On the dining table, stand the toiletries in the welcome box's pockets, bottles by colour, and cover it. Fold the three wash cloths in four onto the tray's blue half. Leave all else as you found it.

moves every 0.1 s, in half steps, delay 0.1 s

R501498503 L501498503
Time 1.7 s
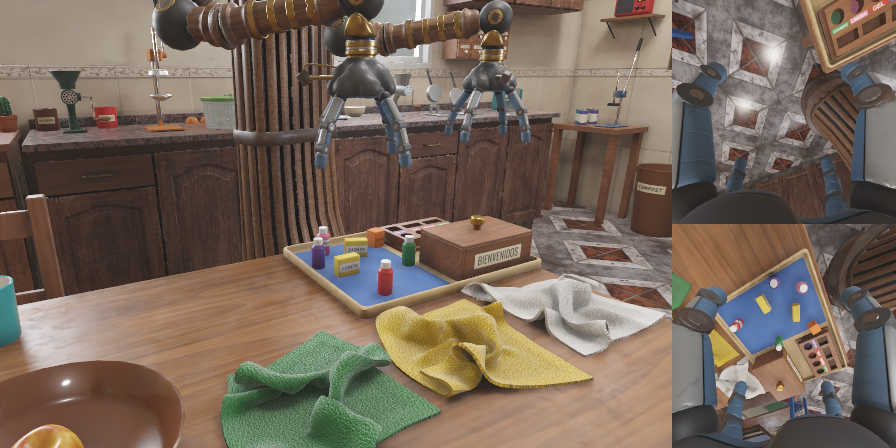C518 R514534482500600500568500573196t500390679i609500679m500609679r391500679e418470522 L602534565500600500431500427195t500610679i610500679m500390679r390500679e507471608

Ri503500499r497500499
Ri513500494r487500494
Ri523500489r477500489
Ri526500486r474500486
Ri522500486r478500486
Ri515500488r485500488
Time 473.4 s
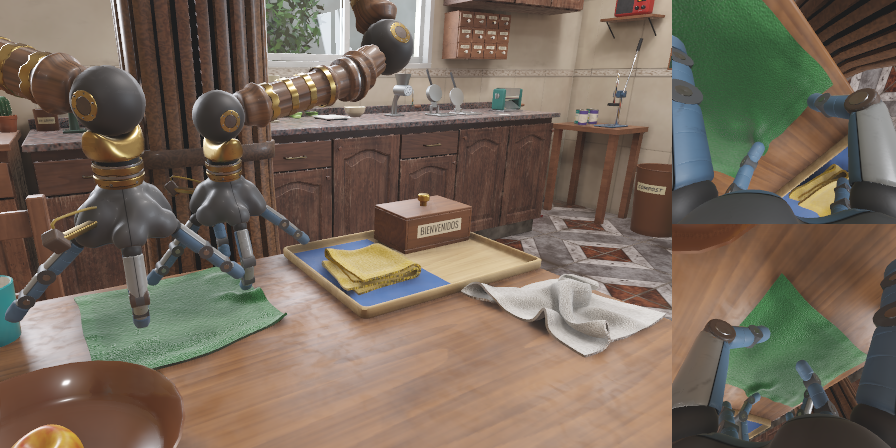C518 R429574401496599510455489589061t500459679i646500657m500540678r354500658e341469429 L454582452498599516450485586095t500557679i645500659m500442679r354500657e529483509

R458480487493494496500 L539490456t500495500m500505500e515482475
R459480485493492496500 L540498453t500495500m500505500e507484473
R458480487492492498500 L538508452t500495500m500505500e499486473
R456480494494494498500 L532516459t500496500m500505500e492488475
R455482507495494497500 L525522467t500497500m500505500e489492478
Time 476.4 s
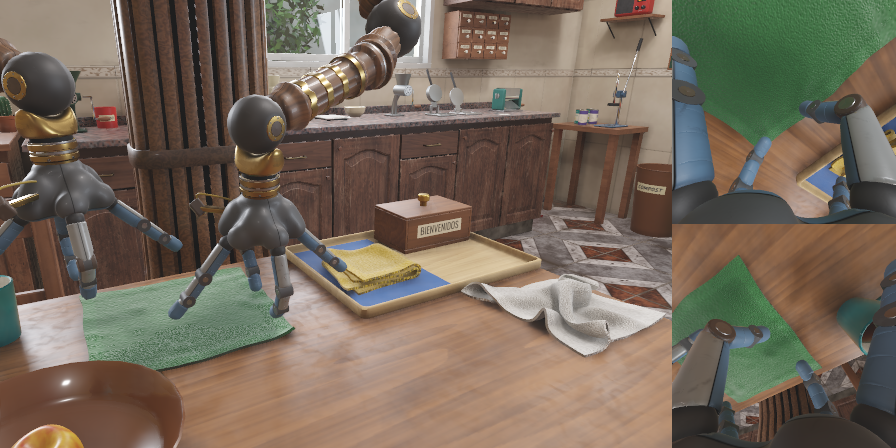C518 R405571412502600502438500578061t500459679i646500657m500540678r354500658e314458441 L472583425498600509448491585060t500541678i641500662m500460678r356500659e532476499

R507510506 L492480514488496497500t500500501i505500495m500498501r498500498
R507510504 L487482519490494497500t500497500i504500497m500504500r499500499
R507508504 L484484523494494498500t500494498i500500499m500509497r500501500
R509508506 L480488528496494499500t500501501i505500496m500498501r496500496
R509510506 L477492531498494501500
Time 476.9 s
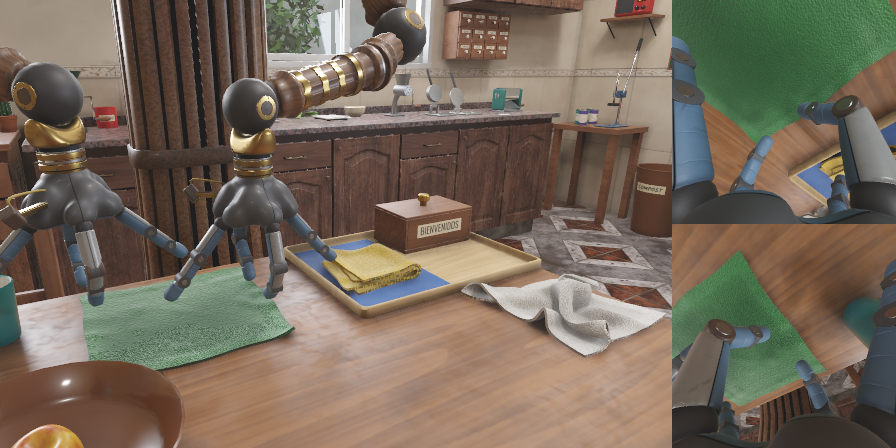C518 R407574412502600502438500578061t500459679i646500657m500540678r354500658e316460441 L469579429499600501444499583055t500538678i643500661m500463677r358500661e534479505

R509510506e509512506 L477498533499494502500m500493503r495500496e498508516
R509508506 L476500535499494502500r497500497
R507508504 L479500532499494502500r495500496
R507508504 L480502528499496502500r498500498
R505506503 L484502521500496500500
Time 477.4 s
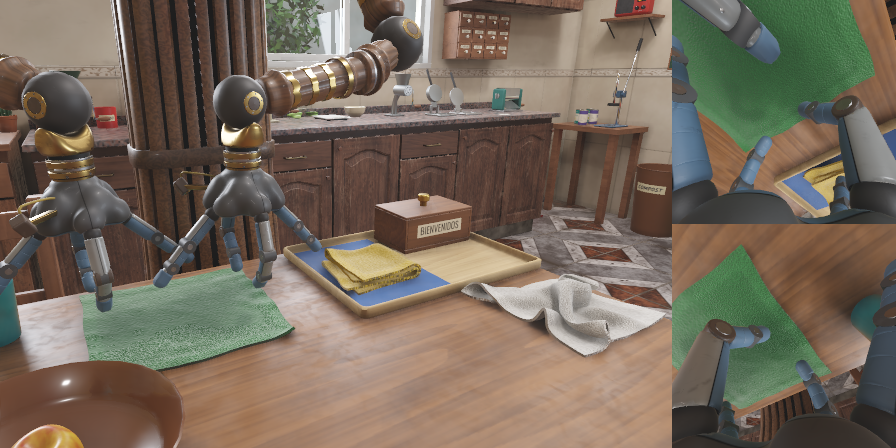C518 R409577413502600502438500578061t500459679i646500657m500540678r354500658e318462442 L462578437498600499439500580062t500541679i646500657m500459679r356500659e533482511

R503502503 L490500516
R501500502 L495498511
L498498506
hold
hold
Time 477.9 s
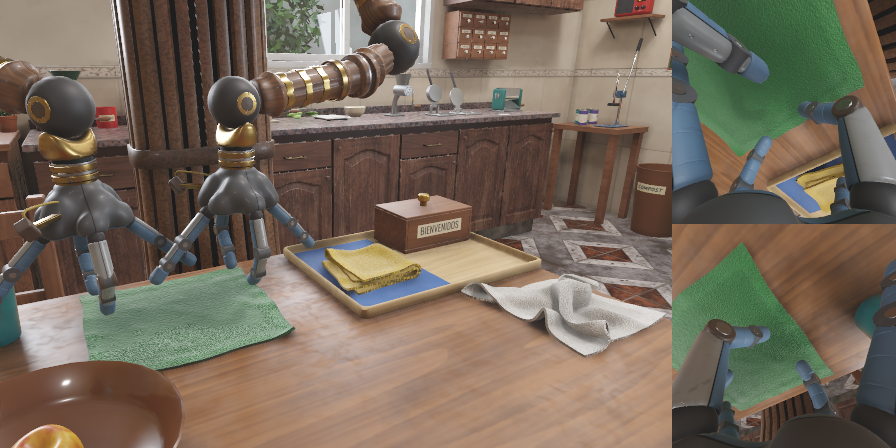C518 R410578414502600502438500578061t500459679i646500657m500540678r354500658e319463442 L460578440498600499438500579062t500541679i646500657m500459679r354500658e532484513

R501502502 L502500501
R501506502 L502502501
R501510502 L502504501
R501512502 L502504499
R501516502 L503506497
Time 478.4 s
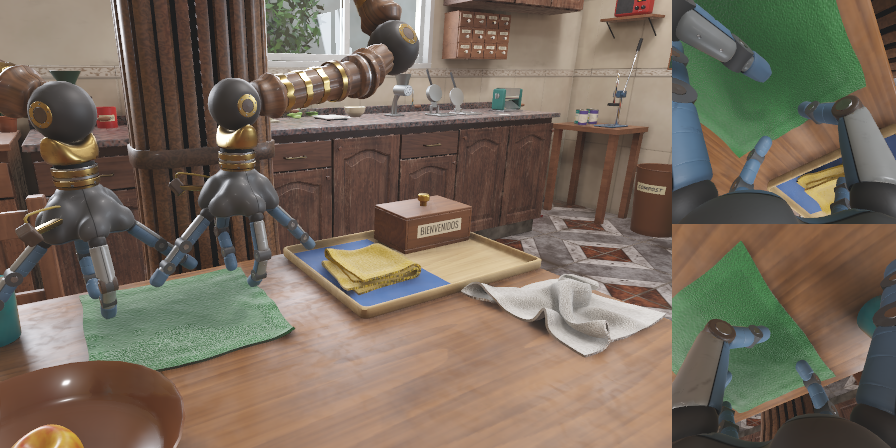C518 R410581414502600502438500578061t500459679i646500657m500540678r354500658e320464442 L460579440498600499438500579062t500541679i646500657m500459679r354500658e532484513

R502520501 L505506495
R502522501 L505508495498500501500
R504520501e511512507 L505508495
R504518501498500499500 L505506497
R504514501 L502504499
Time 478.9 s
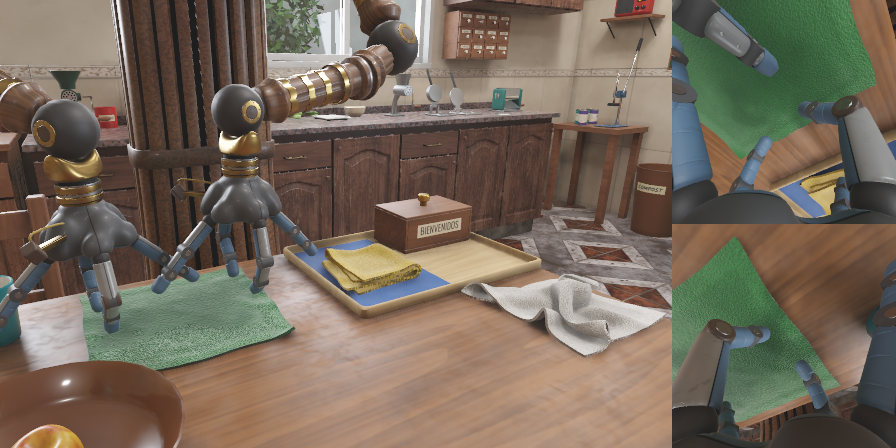C518 R411586413502600502438500578061t500459679i646500657m500540678r354500658e322466442 L461581438498600498438500579062t500541679i646500657m500459679r354500658e532484513

R501510502 L502502501
R499506502 L502502501
L502500501
R501498502
hold
hold
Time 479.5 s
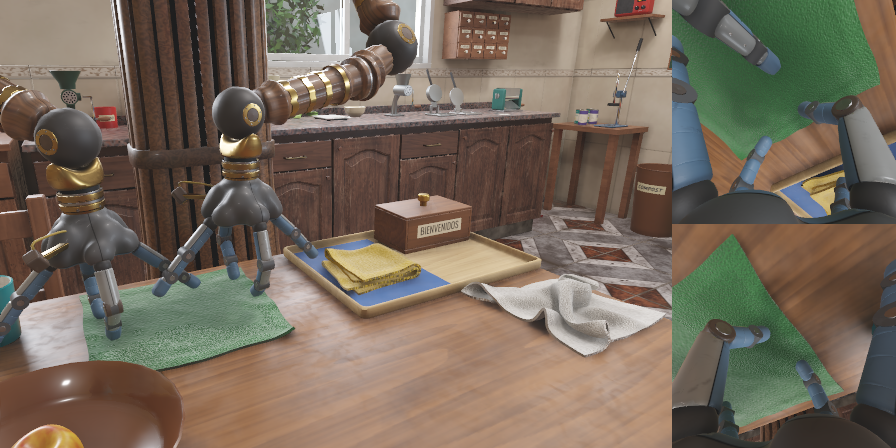C518 R411588413502600501438500578061t500459679i646500657m500540678r354500658e323467443 L461582437498600498438500579062t500541679i646500657m500459679r354500658e531484513

R501502502
R501506502
R499506502
R499500502
hold
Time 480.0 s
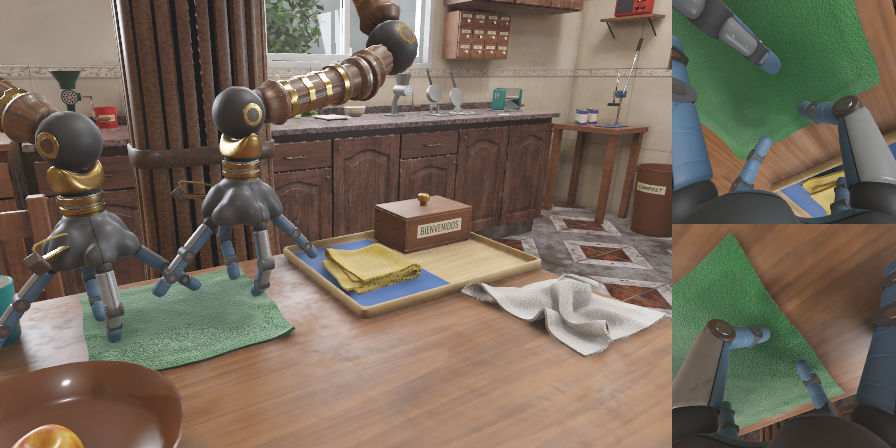C518 R411589413502600501438500578061t500459679i646500657m500540678r354500658e324468443 L461582437498600498438500579062t500541679i646500657m500459679r354500658e531484513

R499500502m500501501
R501502502
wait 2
R498500501 L499500502
R496500499 L498500499
R494500498t500500501 L496498499
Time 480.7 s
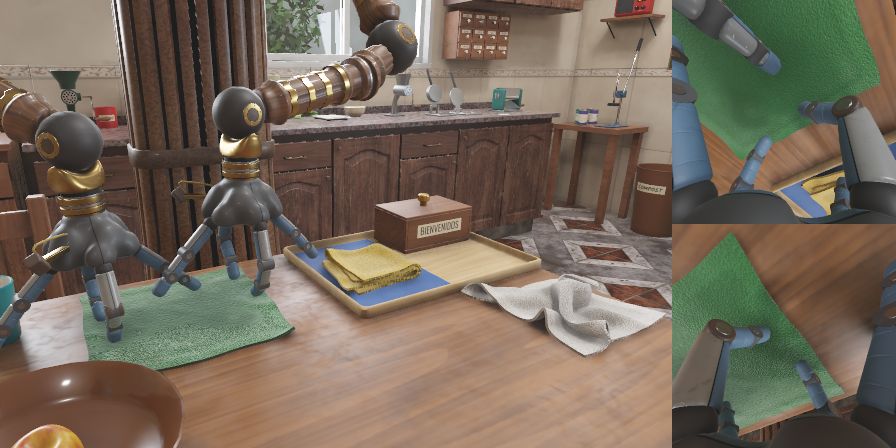C518 R411590413502600501438500578061t500459678i646500657m500540679r354500658e324467443 L461582437498600498438500579062t500541679i646500657m500459679r354500658e531484513

R490500497 L492500498e495498486
R489500495m501502501 L490502499e493498486
R489500495t500499500m502502501 L492502498501498498500
R489500495 L494504498
R488502497 L492506498
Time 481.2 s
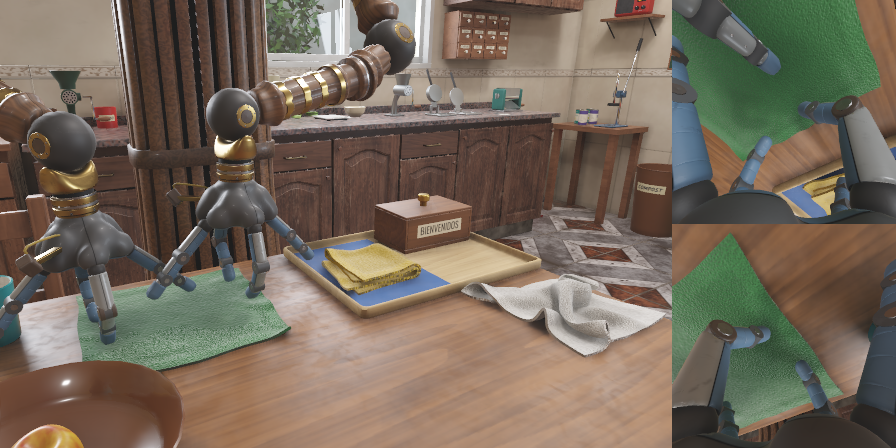C518 R409589412502600501438500578061t500460679i646500657m499541679r354500658e323466442 L459583436498600499437500578062t500541679i646500657m500459679r354500658e529483510

R488500497 L492506498
R491500495 L494508498
R493502496 L496510499
R492500498 L496512499
R494500498m502502500 L496512501
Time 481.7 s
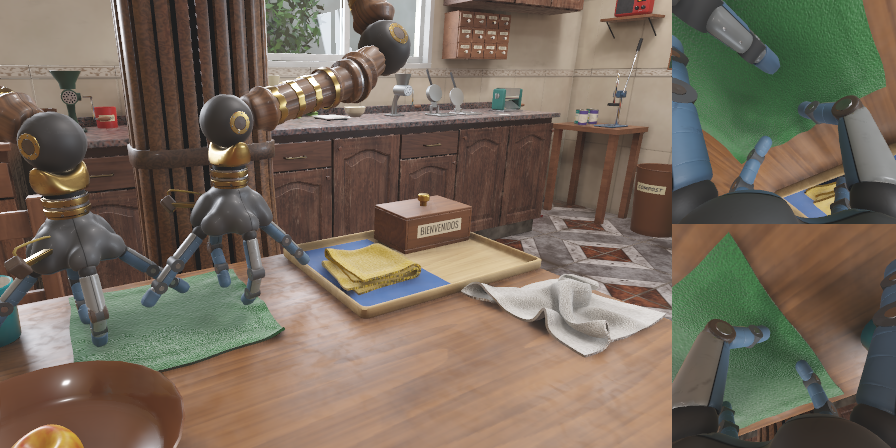C518 R406590410502600501438500578062t500459679i646500657m500541679r354500658e321465442 L458585435499600499437500578062t500541679i646500657m500459679r354500658e527484509

R496502499 L498510501
R496500501 L498506501
R498500501 L500504500
hold
Rm501501501
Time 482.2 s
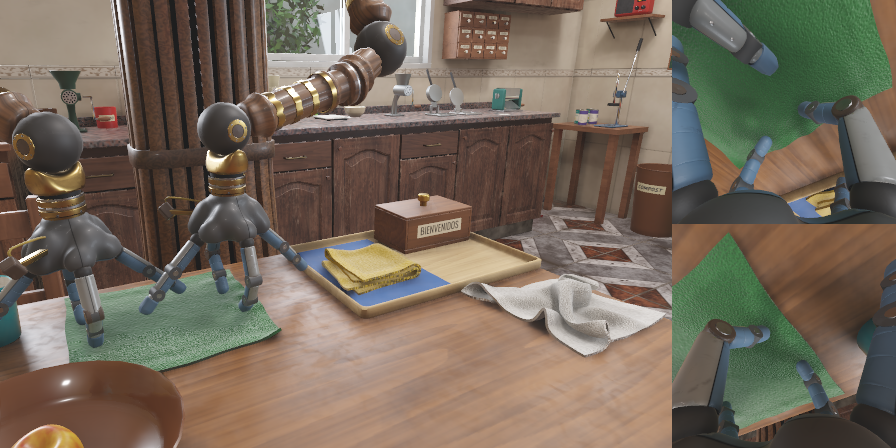C518 R405590410502600501438500578063t500459679i646500657m500541679r354500658e321465442 L457588435498600499437500578062t500541679i646500657m500459679r354500658e525484508

hold
Rt500501500
L499498504
L498500506
R499502502 L498504508
L498510506
L499516504
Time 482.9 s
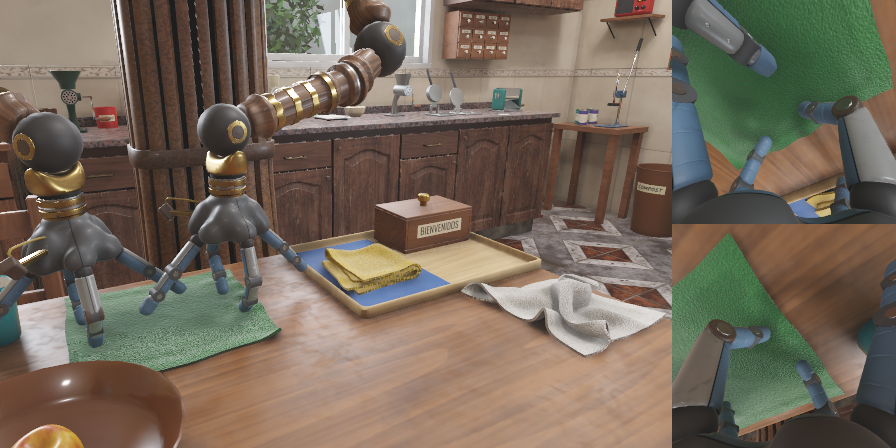C518 R405590410502600501438500578062t500460679i646500657m500541679r354500658e321465442 L456589435498600499437500578062t500541679i646500657m500459679r354500658e525485509

Rt500499500 L501512502
L501510502
Rm500501501 L501508502
R499504502 L501506504
L501504504
R499502502
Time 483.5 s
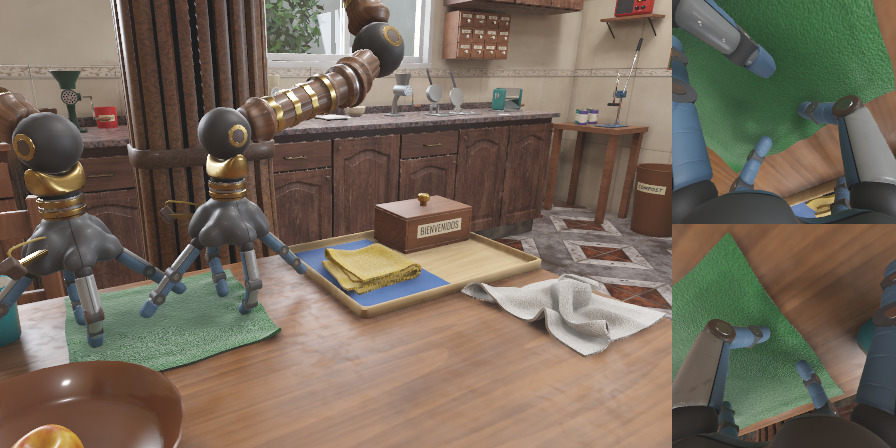C518 R405590410502600501438500578062t500459679i646500657m500541679r354500658e321465442 L456590435498600499437500578062t500541679i646500657m500459679r354500658e524485509

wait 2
Rt500501500m500498500 Lt500499500m500502500
Rt500504499i497500503m500494498r502500501 Lt500496499i497500503m500506498r503500502
Rt500507497i492500506m500489496r506500505 Lt500493497i493500506m500511496r508500506
Rt500507498r508500506 Lt500493498i493500506r508500506
R501500502i492500506m500493498r508500506 Li492500506m500507498r508500506
Ri492500506m500496499r508500506 Lt500497500i492500506r508500506
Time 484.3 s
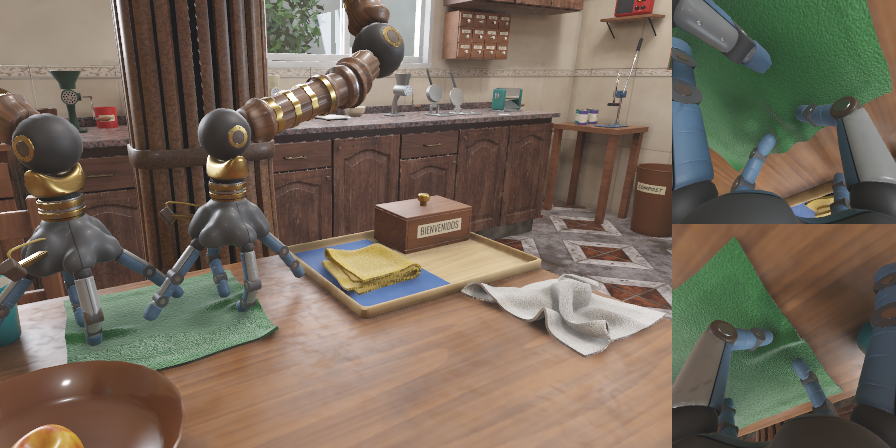C518 R405590410502600501438500578046t500466676i638500663m500531675r360500663e321465442 L456590435498600499437500578046t500534676i640500663m500468675r362500663e524485509

R501500502t500502500i492500505m500497500r508500506 L499502502t500498500i492500506m500503500r508500505
R501502502t500503500i492500505m500497500r508500505 Lt500497500i492500505r508500505
Ri492500505r508500505 L501504502i492500505m500502500r508500505
R499502502i492500505r508500505 Li492500505m500502500r508500504
Rt500500501i493500504m500501501r508500505 Lt500500501i492500505m500500501r507500504
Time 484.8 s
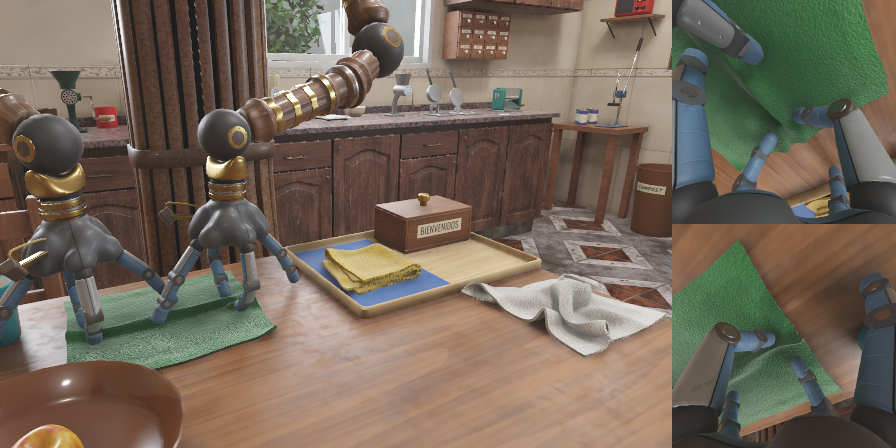C518 R405590410502600501438501578039t500469676i627500671m500527675r372500671e321465442 L456590436498600499437500578038t500530676i628500671m500472675r373500671e524485509

Rt500499501i496500502m500503502r505500503 Lt500502502i496500502m500498502r505500503
R499504502t500498501i503500499m500504502r498500499 Li501500499m500496502r498500500
Rt500498501i508500496r493500495 L502506501i506500496r493500497
Ri509500495m500504502r491500495 Lt500501501i508500495m500498501r492500495
R499502502t500497502i511500492m500505502r488500492 L501504502t500502501i507500496r493500496
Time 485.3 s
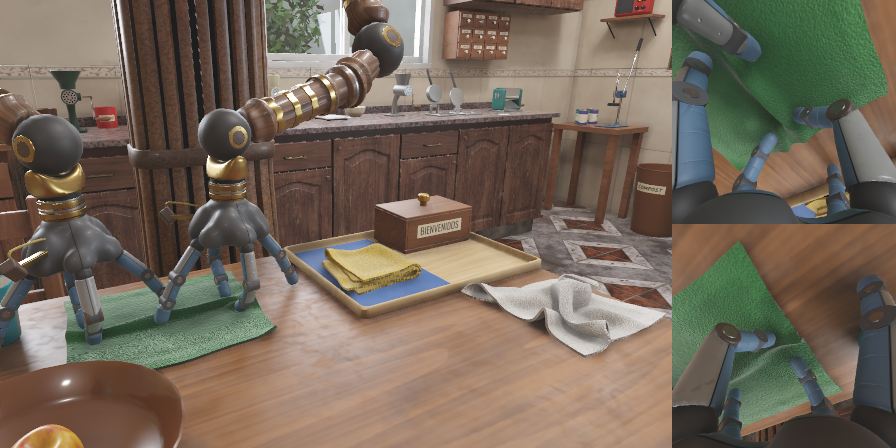C518 R405590410502600501438501578039t500469677i628500671m500528676r373500671e321465442 L456590435498600499437499578039t500530677i626500672m500471676r374500672e524485509

Rt500496502i517500487r482500487 Lt500499500m500502500
R499504502t500499501i512500491m500500501r488500491 Lt500497499i496500502m500504499r504500502
Rt500502499i500500501m500495498r501500500 Li493500504r507500504
Rt500503499i492500506m500494498r508500506 Li492500505m500504499r508500505
Ri492500506r508500506 Lt500498500i491500505r509500505
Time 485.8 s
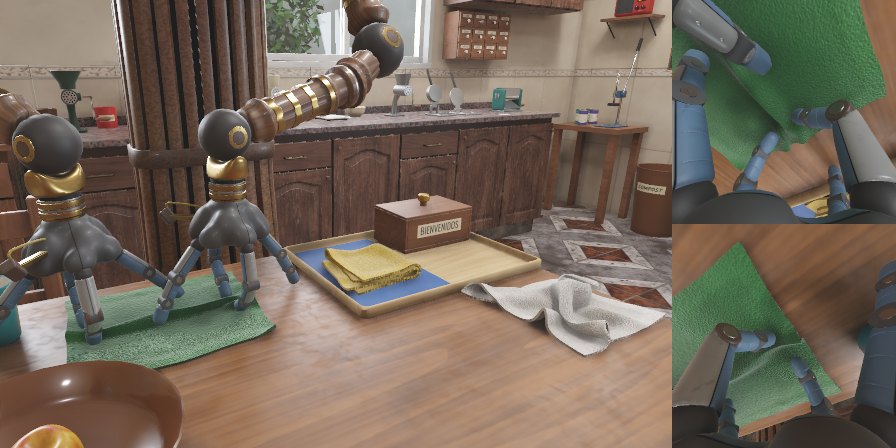C518 R405590410502600501438501578037t500470676i641500662m500527676r360500663e321465442 L456591435498600499437500578033t500527676i626500672m500474675r374500672e524485509

R501502504i492500506r508500505
Rt500501500i497500502r508500505 Lm500502500r505500502
Rm500499500r508500505 L501504502t500499501i496500502r504500501
Rt500501500i500500499r508500505 Li496500501r503500501
R499502502m500499500r508500505 Lt500499500m500502499
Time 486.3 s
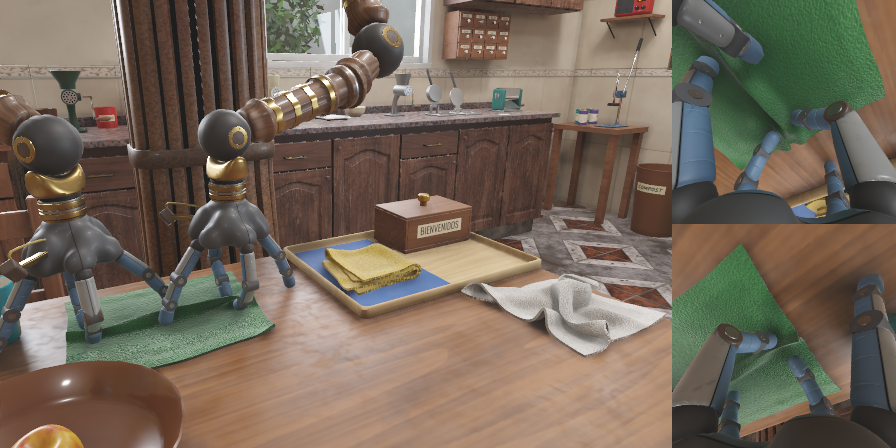C518 R405590410502600501438501578031t500473676i627500673m500523674r373500671e321465442 L456591435498600499437500578028t500525676i617500677m500477675r384500676e524485509

Rr509500505 Lt500499500m500502500
Ri504500497r507500504 Lt500499500
R499504502m500499500
Rr503500501 Lt500499501m500501500
Lm500501500
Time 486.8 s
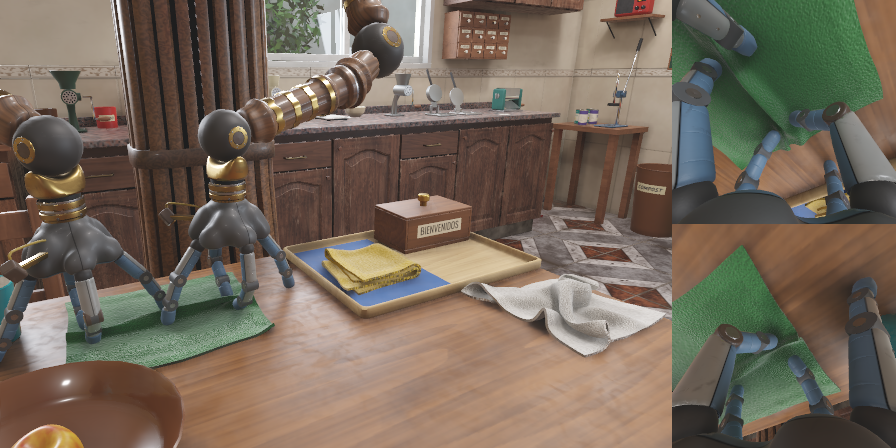C518 R405591410502600501438501578029t500474675i623500675m500522674r383500677e321465442 L456591435498600499437500578024t500523675i615500677m500479675r384500677e524485509

Rt500500501 Lm500502500
Rr501500500 Lt500499500
Lt500499500
Rt500501500m500499500 Lm500502499
R499502504 Lt500499500
hold
Rt500502500i507500496m501497499r499500500 Lt500498500i501500500m500502499
Rt500505498m501493497 L501504502t500496499m500507497
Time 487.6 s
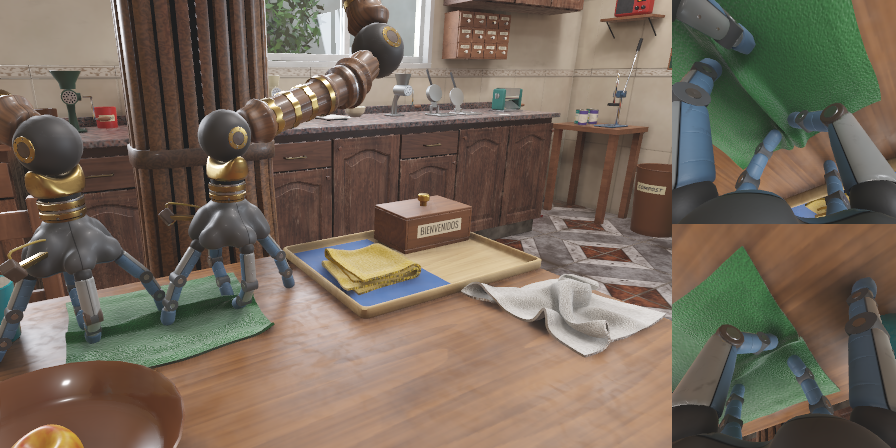C518 R405591410502600501438501578028t500474675i623500675m499522674r385500677e321465442 L456591435498600499437500578019t500521675i615500677m500482674r384500677e524485509

R499504502t500505498m501492497 Lt500495498
Rt500505498m500493497r501500500 Lm500507497
L499504502t500497499i499500501
Rt500502500i501500499m500497499
Rt500502500 L501504502t500498500m499503499
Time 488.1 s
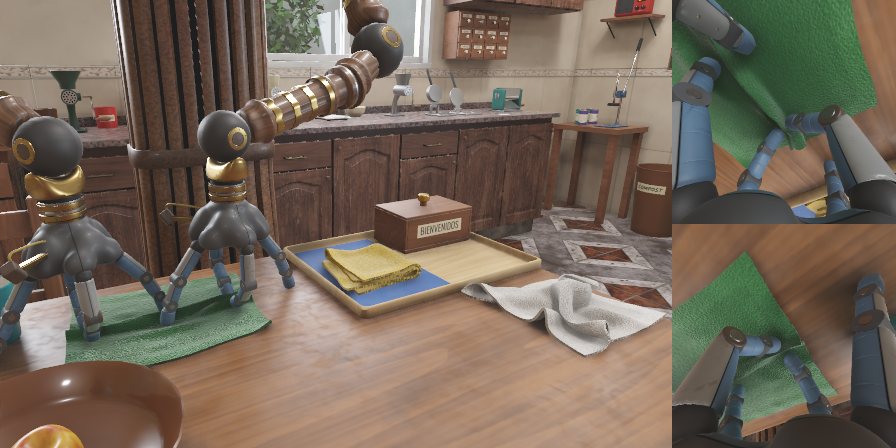C518 R405591410502600501438501578013t500480673i628500672m500513671r384500677e321465442 L456591435498600499437500578008t500516673i617500676m501488671r384500676e523485509

R501502502 Lt500498500
Rt500502500m500498500
Lt500497499m499504498
R499504502t500502501m500498500
Rt500502500m500497499
R499502504
Rt500502500m500497499
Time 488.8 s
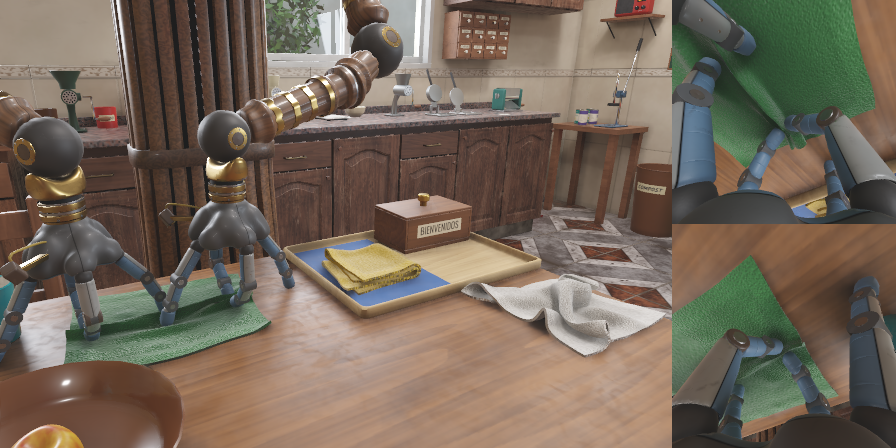C518 R405591410502600501438501578006t500484673i624500674m500510671r384500676e322465442 L456591435498600499437500578006t500514674i617500677m501488672r383500676e523485509

hold
Rm500498500
R499504502t500502500m500497500
Rm500497499
Rt500503500m500496499 L501506502
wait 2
Rt500503499m500495498
hold
R499504504
R499500504t500504498 L501502502
R499496502m500495497 L501496502
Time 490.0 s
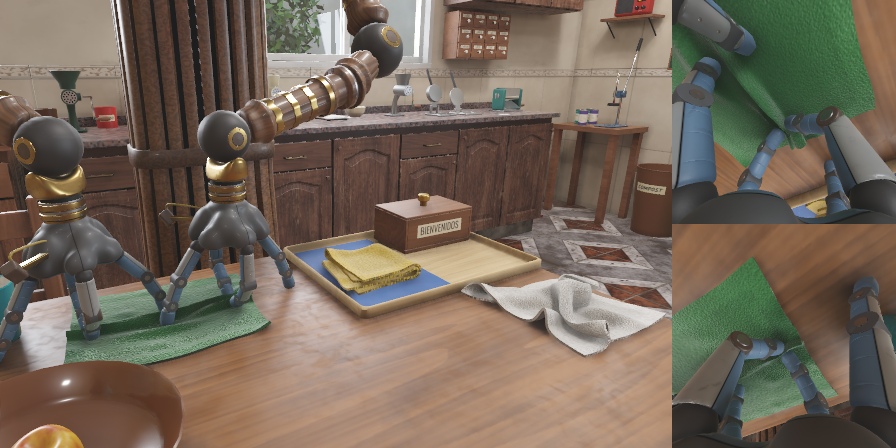C518 R405591410502600501438501578003t500486674i624500674m500508673r384500676e321465442 L456591435498600499437500578006t500514674i617500677m501488672r383500676e523485509

R500490500t500504498 L501490502
R500480500 L502480501
R502472499 L502472501t500497499m500505498
R503468497m500494497 L502468501
R505466495502500501500 L502466499498502499500
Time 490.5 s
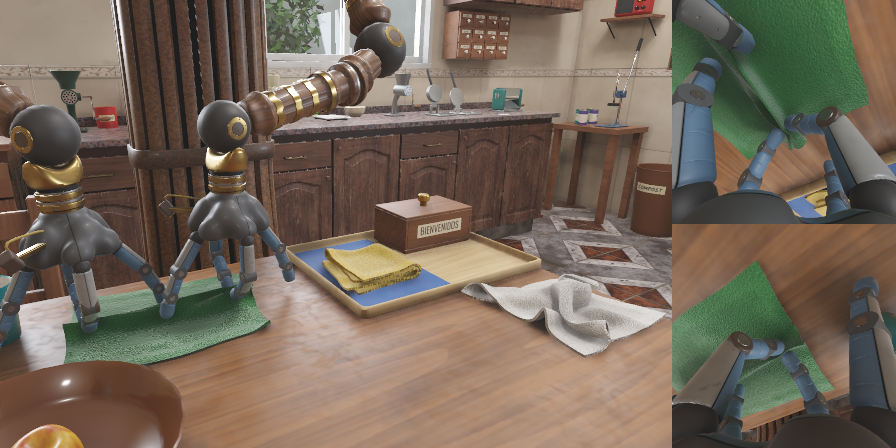C518 R405586409502600501438501578002t500487674i624500674m500508673r384500677e320463441 L456586435498600499437500578006t500514674i616500677m501488672r384500677e525485510

R506466491e499490489 L505466497t500496499e515490492
R507466489t500505498e498492491 L505466495m499506497
R507466489e499490489 L503466495t500496498
R507464489e500488485 L503466495t500496498
R509464490m500493496e502488486 L506464493m500507497
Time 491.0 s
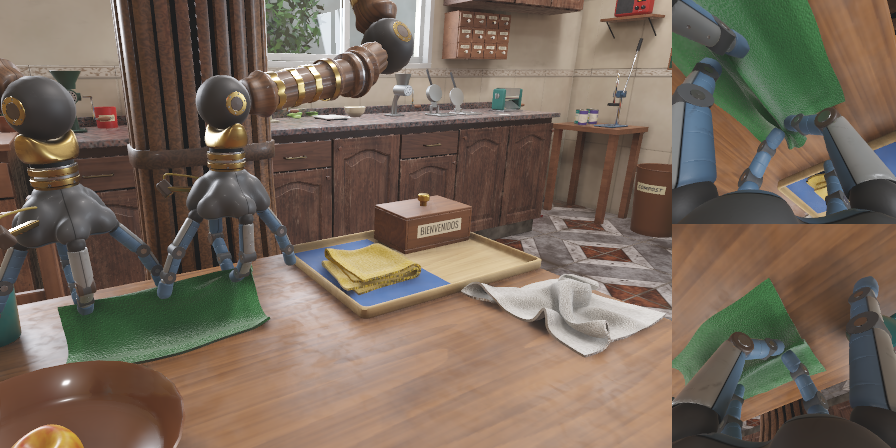C518 R407577406502600502438500578002t500487675i624500674m500508673r384500677e319460438 L457577433499600498438501578006t500514675i616500677m500488673r384500677e528483508

R509462488e502488484 L508462492
R512458487t500505497e503488482 L509458490499500502500t500495498
R513454483e505488481 L512456485m499507496
R516452479e508486477 L516452479t500494497
R518456478e513488474 L519454476m500508496
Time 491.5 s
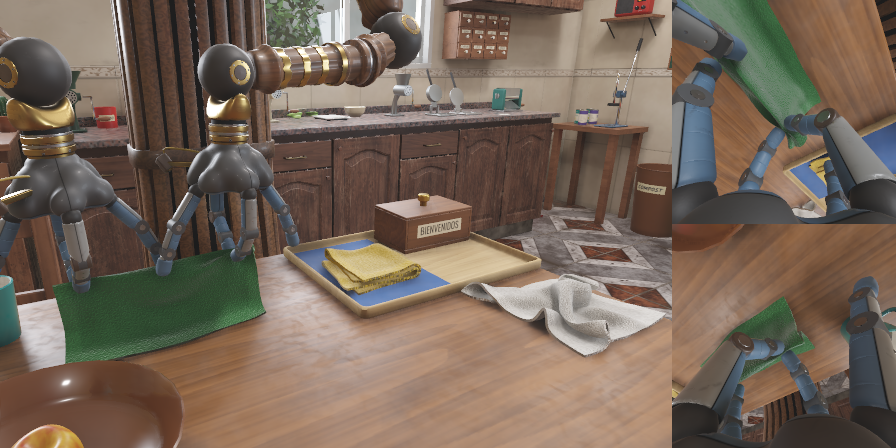C518 R410565401502600502438500578002t500487675i624500674m500508673r384500677e318456434 L460566429498600497438501578005t500514676i616500677m500489674r384500677e532480507

R519460476e515490475 L519460476
R519468474e517492476 L521470475
R519478474e521496477 L520480472t500494497
R522490473e527500478 L520488472
R522496471e529502477 L522494473
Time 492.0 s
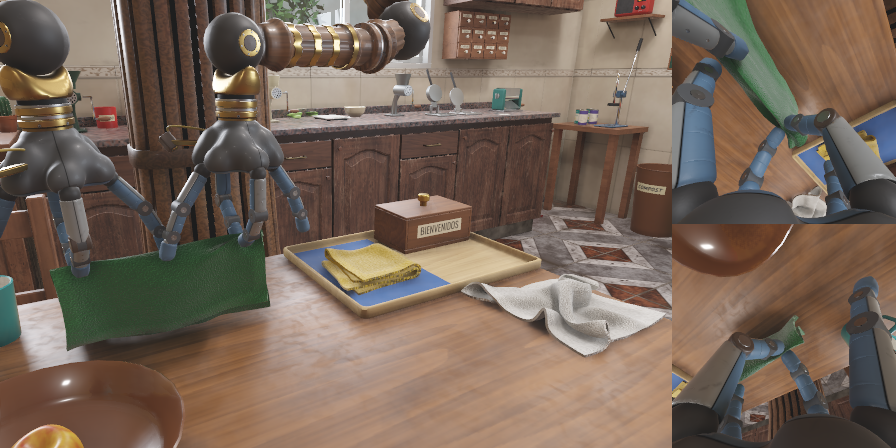C518 R416557393502600502438500578002t500487675i624500674m500508673r384500677e322453427 L465557421498600498438500578005t500514676i616500677m501489674r384500677e535475500

R522498471e531504477 L525498469m499509495
R523498469e531504477 L525500469t500493496
R525498467e533502478 L525498467
R524498465e535502476 L526498465
R523498469e533502478 L523498469
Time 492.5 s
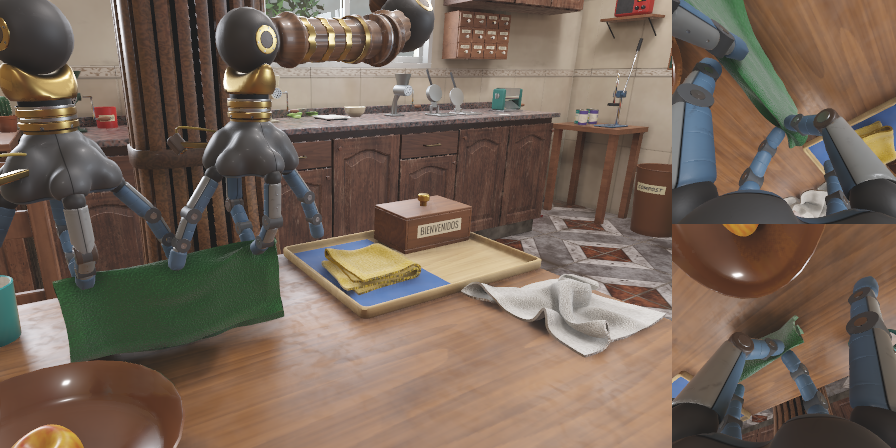C518 R422557384502600502438499578002t500487675i624500674m500508673r384500677e328454422 L472557412498600498438500578005t500514676i616500677m500489674r384500677e536473496

R519498474e530502481 L519498474
R516498479 L515496481
R509498488 L511498489
R505498495 L505498495
hold
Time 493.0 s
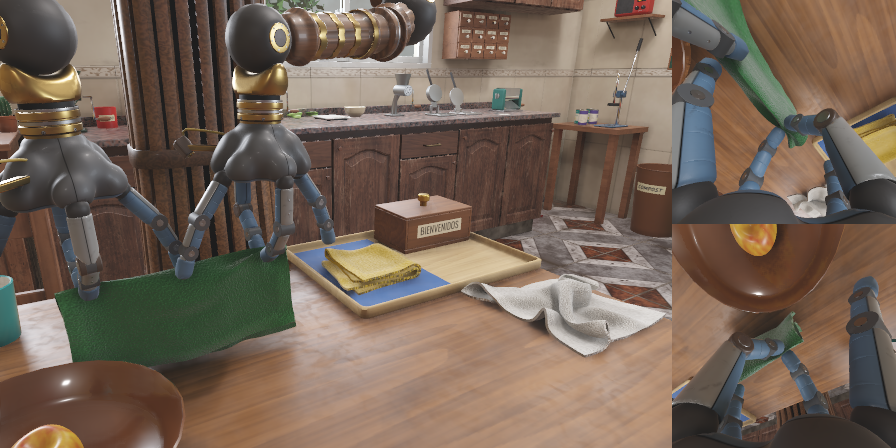C518 R426557378502600502438499578002t500487675i624500674m500508673r384500677e334454418 L476557405498600498438500578005t500514676i616500677m500489674r384500677e536470492

hold
hold
hold
hold
hold
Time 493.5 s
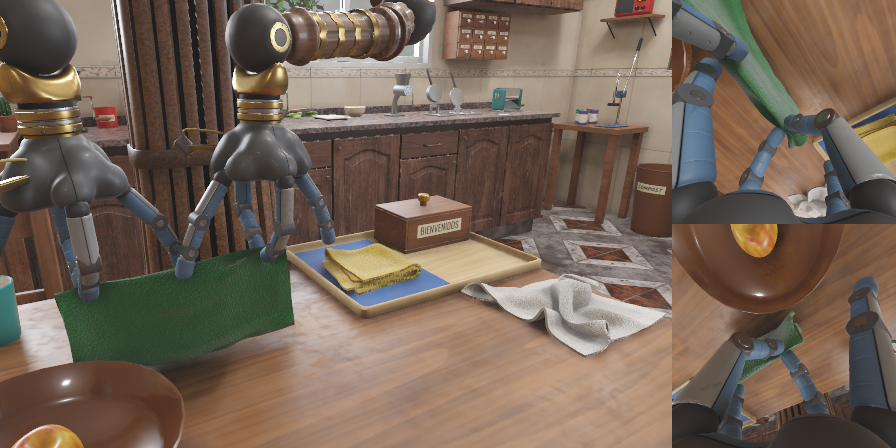C518 R426557377502600502438500578002t500487675i624500674m500508673r384500677e335454418 L476557405498600498438501578005t500514676i616500677m500489674r384500677e535470492

hold
hold
hold
hold
hold
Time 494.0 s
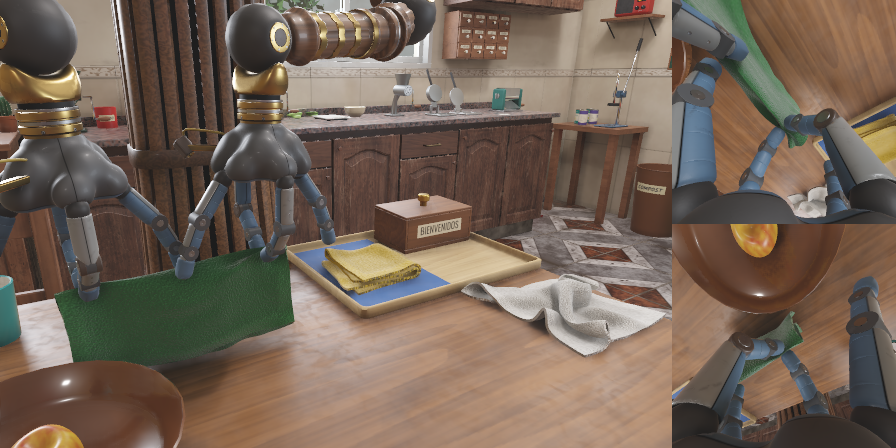C518 R426557377502600502438500578002t500487675i624500674m500508673r384500677e335454418 L476557405498600498438501578005t500514676i616500677m500489674r384500677e536470492

hold
hold
hold
hold
hold
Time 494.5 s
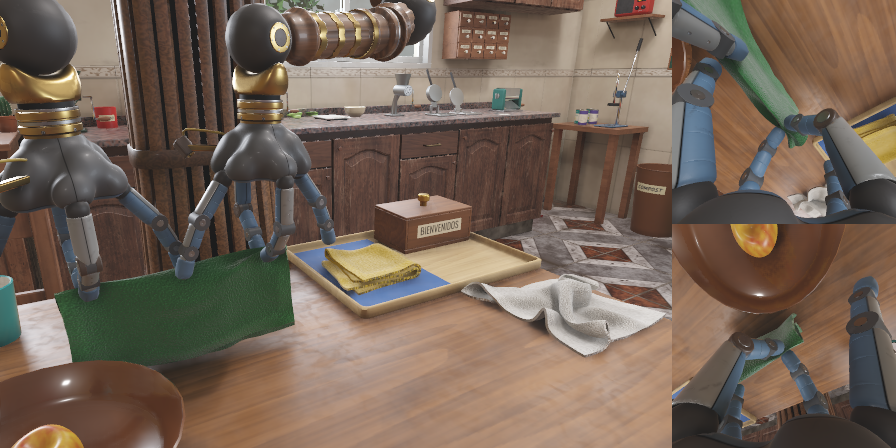C518 R426557377502600502438500578002t500487675i624500674m500508673r384500677e335454418 L476557405498600498438501578005t500514676i616500677m500489674r384500677e536470492

hold
hold
hold
R501500504 L501502504
R501502504 L501506504
R498506506 L500508506
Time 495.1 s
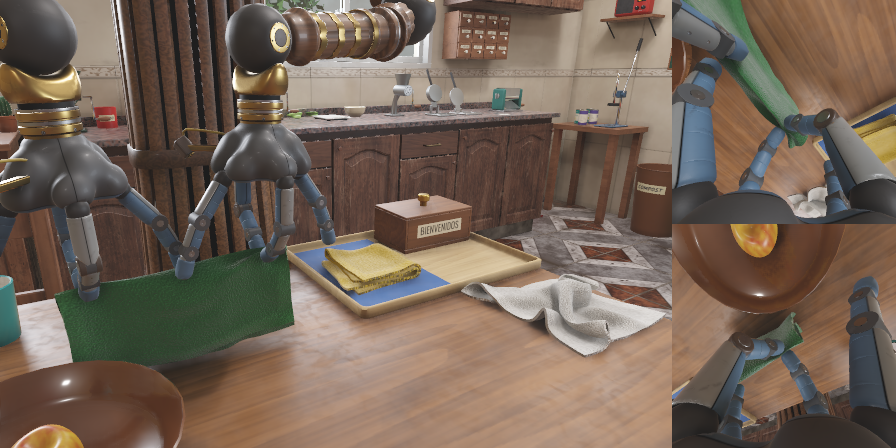C518 R426558378502600502438500578002t500487675i624500674m500508673r384500677e335454418 L476558405498600498438500578005t500514676i616500677m500489674r384500677e535470493

R497510510 L498512508
R494512513 L497514512502500501500
R494514515 L494514515
R490512520 L491512518
R487508524 L489510524
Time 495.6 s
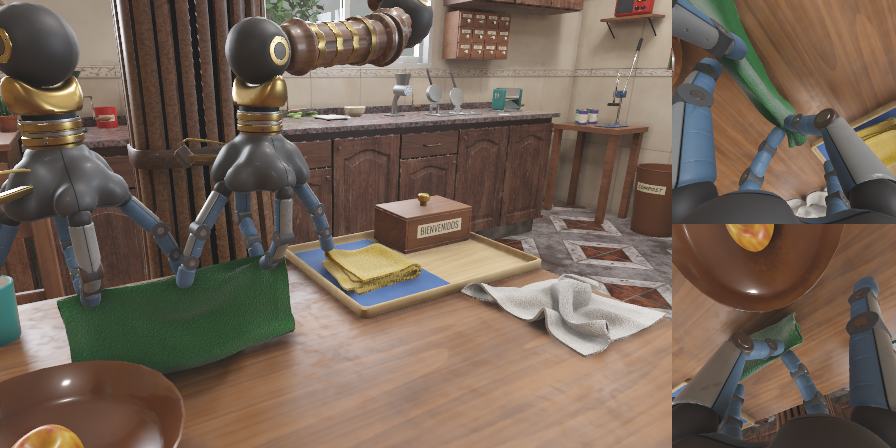C518 R425561380502600502438500578002t500487675i624500674m500508673r384500677e334455420 L475561407498600499438499578005t500514676i616500677m500489674r384500677e534471493

R486506529 L486506529
R483506533 L483506533e497508510
R483506533 L483508533e498506508
R483510533 L483510533
R484512529 L483512531
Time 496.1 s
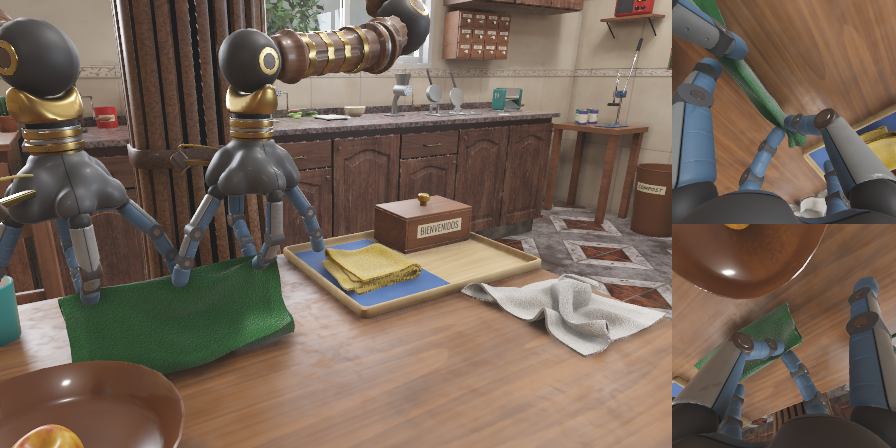C518 R421564387502600502438500578002t500487675i624500674m500508673r384500677e329456424 L471564414498600498438500578005t500514676i616500677m500489674r384500677e534474498

R485514525 L485512527
R487514526 L487516526501500498500
R487516526 L487520526
R486518523 L487520524
R487520524 L490520522
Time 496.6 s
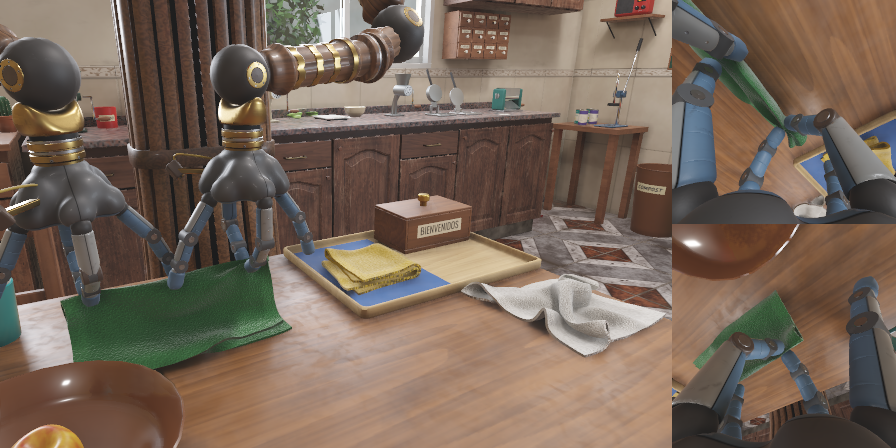C518 R417568394502600502438500578002t500487675i624500674m500508673r384500677e326458428 L466568422498600499438500578005t500514676i616500677m500489674r384500677e532478502

R487522524 L489520524e496506507
R487522524 L487522526e496506507
R487520524 L487520524
R487518524e496510515 L487520524
R487518526e496510515 L490518522
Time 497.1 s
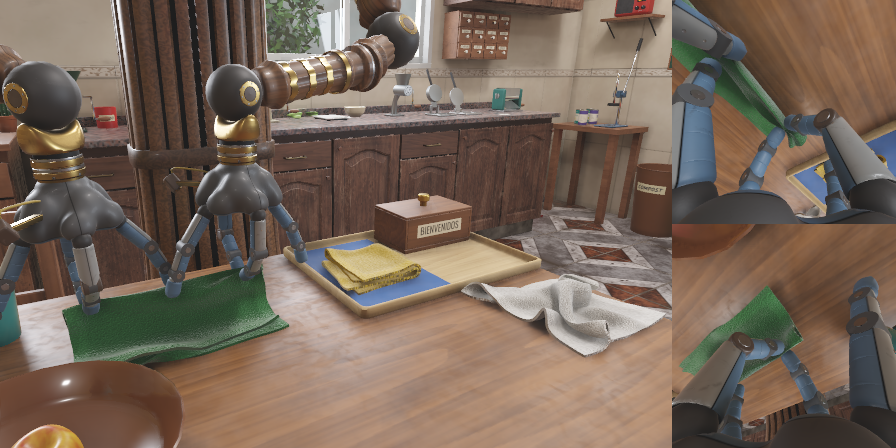C518 R413574400502600502438500578002t500487675i624500674m500508673r384500677e323459432 L463575428498600499438500578005t500514676i616500677m500489674r384500677e530481506

R487518524e496508514 L489518526
R487518524e497508512 L487518526
R487516524e497506512 L487518524
R487516524e497506512 L487518524
R487516524e497506512 L487518524
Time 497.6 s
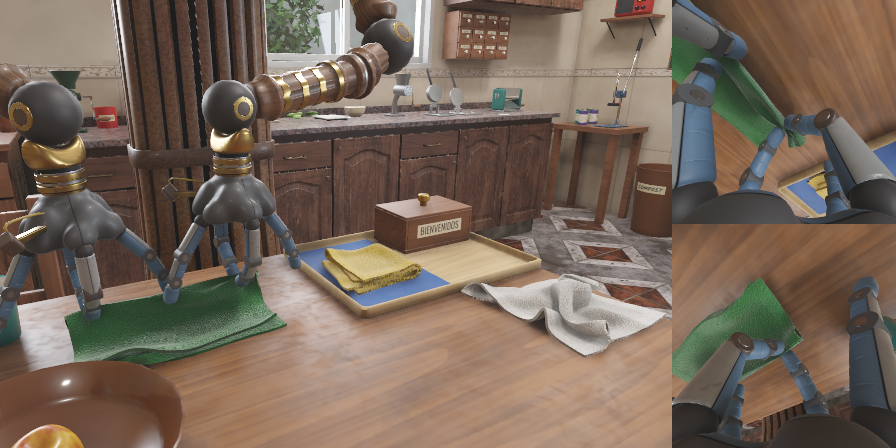C518 R409580406502600502438500578002t500487675i624500674m500508673r384500677e321462437 L459580433498600499438500578005t500514676i616500677m500489674r384500677e528483509

R487518526e497506512 L487518524
R489516524e497506512 L489516524
R490514520e497506510 L490514522
R491512518e498506508 L491512518
R494508515 L494508515
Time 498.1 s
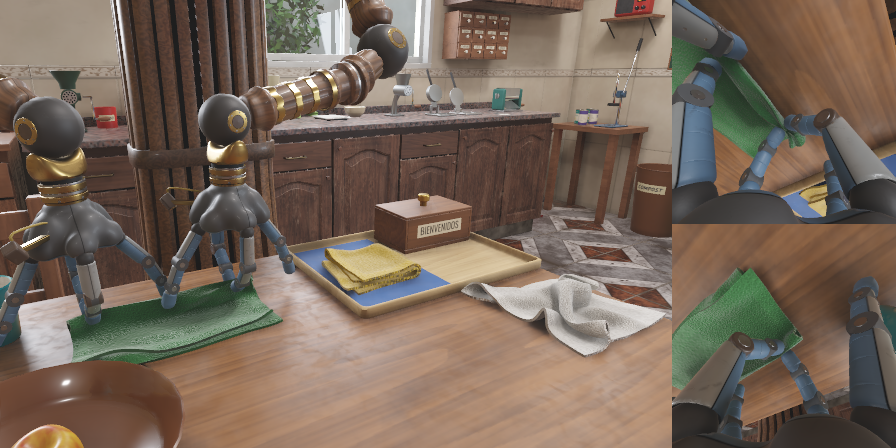C518 R406585411502600502438500578002t500487675i624500674m500508673r384500677e319463441 L456585439499600499438500578005t500514676i616500677m500489674r384500677e526486512

R497504510 L497506510
R498502506 L498502506
hold
hold
hold
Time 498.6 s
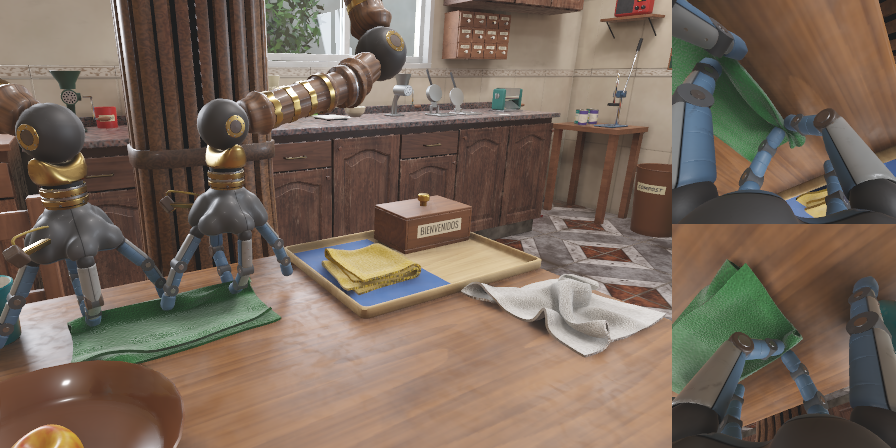C518 R405587413502600502438500578002t500487675i624500674m500508673r384500677e319463442 L455587441498600499438500578005t500514676i616500677m500489674r384500677e526487514

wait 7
R501498502500498500500i506500497
Rt500502499i510500494m500498498r492500497 Lt500497498i507500496m500504497r493500497
R501498504499496502500t500494502i515500489m500509503r480500489 Lt500505501i520500488m500494502r480500489
R498498506499496502500t500492503i510500492m500513505r477500486 L499498504t500508503i521500487m500490504r478500486
R498498508500494500500t500486504i514500488m500519506r482500488 L496498507t500513503i516500490m499484505r477500484
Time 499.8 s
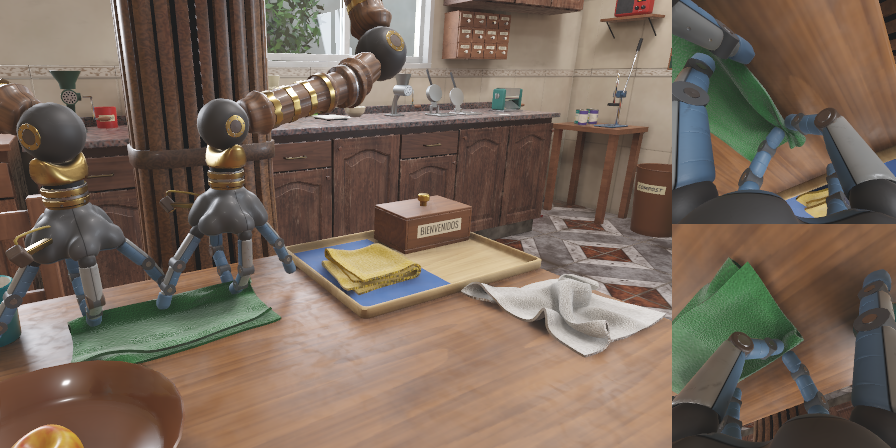C518 R405587414501600502436499577013t500482677i634500668m500515676r368500668e319463441 L455587441498600499438500578013t500518677i631500668m500485676r368500668e526487514

R498498508498494499500t500494502i512500490m500509503r486500489 L496500507t500507502i513500490m499490503
R498498508498492499500t500492501i513500489m500509501 L496500507t500507500i510500492m500490501
R497498510500492500500t500498500m500502500 L495498509t500501500m500497500
R497498510500492500500t500494500i505500496m500506500 L495498509t500505500m500494500
R497498510500494500500t500498500m500503500 L498498508t500503500m500497500
